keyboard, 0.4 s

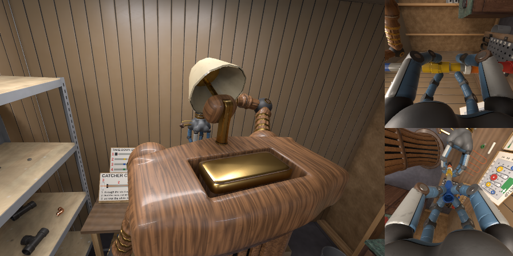R 61 516 946, 0 100 -3, 34 3 94, 23, tips 0 -22 178, 21 -1 179, 0 20 178, -21 -1 179. L 53 752 942, 100 0 7, 5 71 -71, 53, tips 0 37 179, 37 0 179, 0 -36 179, -36 0 179. Base. Camera 1127, 2 39 92, 100 -5 0

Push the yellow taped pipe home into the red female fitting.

R> x15 L> x9 thumb 0 -5 0 index 1 0 0 ring 5 0 0
